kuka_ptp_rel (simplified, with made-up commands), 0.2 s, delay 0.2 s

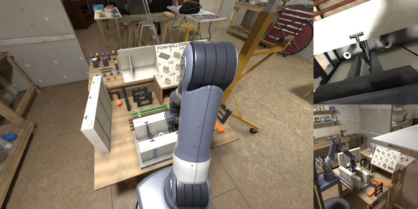R joints 21 29 111 1 40 -19, 382 -118 184, 1 1 -100, -3 -100 -1, 29. Torso joints 475. Base. Head -20 47. Camera 16 125 821, 64 -24 -73, -35 -94 0

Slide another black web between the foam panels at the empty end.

PTP_REL {A1 -0.96, A2 -4.33, A3 -3.50, A4 -0.12, A5 7.68, A6 7.77}
GRIP(31.5)
